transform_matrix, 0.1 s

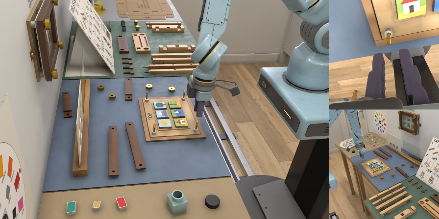R 458 106 88, 2 0 -100, 1 -100 0, 19. Base. Camera 715 882 640, -16 -81 -56, -99 15 6
matrix: 1.000 0.010 0.015 0.458 0.009 -1.000 0.001 0.106 0.015 -0.001 -1.000 0.088; gripper: 0.019
base: 0.000 0.000 0.000

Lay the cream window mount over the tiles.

matrix: 1.000 0.001 0.023 0.459 0.001 -1.000 -0.003 0.106 0.023 0.003 -1.000 0.105
